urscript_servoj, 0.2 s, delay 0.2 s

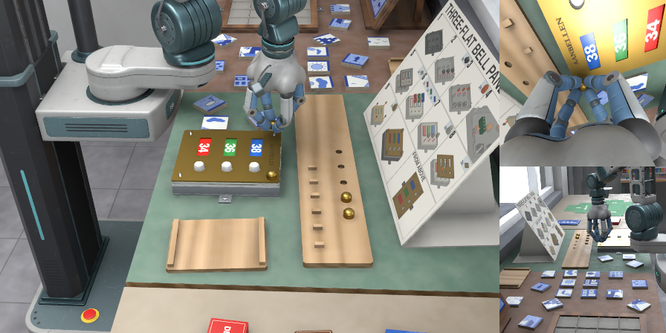R joints 2 41 -3 131 -3 58 -157, 413 -166 68, -5 9 -100, -45 89 10, 13, tips 0 -15 157, 17 0 157, 0 17 157, -16 0 157. Torso joints 500. Base. Camera 457 -1209 725, -7 80 -59, 100 7 -3
servoj([0.0420, 0.7099, -0.0542, 2.2829, -0.0563, 1.0067, -2.7480])
rq_move(234)
set_thumb([0.000, -0.015, 0.157])
set_index([0.017, 0.000, 0.157])
set_middle([0.000, 0.017, 0.157])
set_ring([-0.016, 0.000, 0.157])
set_torso([0.500])
set_base([0.000, 0.000, 0.0000])

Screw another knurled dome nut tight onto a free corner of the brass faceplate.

servoj([0.0511, 0.6964, -0.0438, 2.2841, -0.0461, 0.9963, -2.7963])
rq_move(254)
set_thumb([0.000, -0.010, 0.154])
set_index([0.005, 0.000, 0.151])
set_middle([0.000, 0.004, 0.151])
set_ring([-0.004, 0.000, 0.151])
set_base([0.000, 0.000, 0.0004])
